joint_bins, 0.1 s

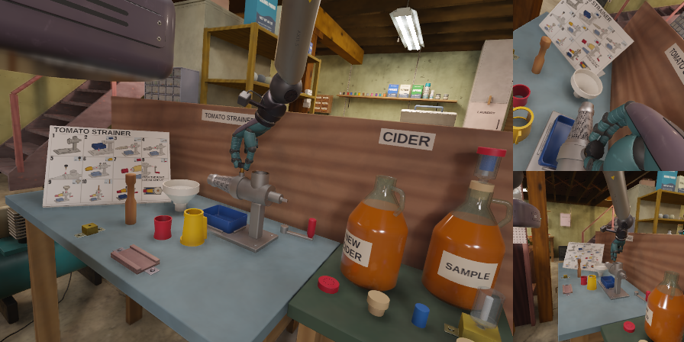R joints 23 66 31 90 20 26 -105, 566 106 966, -1 0 -100, 23 97 -1, 19, tips 16 28 125, 23 62 125, 6 62 125, -10 41 57, -22 41 52. Torso joints 901. Camera -37 -335 1110, 82 53 -21, 56 -82 9

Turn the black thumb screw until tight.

134 132 140 140 138 89 145 9 128 128 128 128 128 128 128 128 128 127 129 127 128 128 128 128
